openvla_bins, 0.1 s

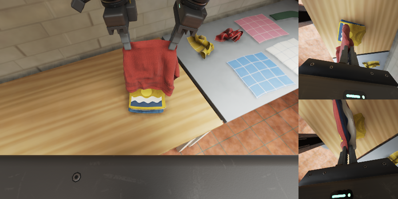R 71 -171 433, -24 48 84, 0 -87 50, 6. L -67 -171 433, 10 49 86, 0 -87 50, 5. Base. Head 0 60. Camera 638, 0 -50 -87

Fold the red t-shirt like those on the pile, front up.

128 128 128 128 128 128 14 128 128 128 128 128 128 11 128 128 128 128 128
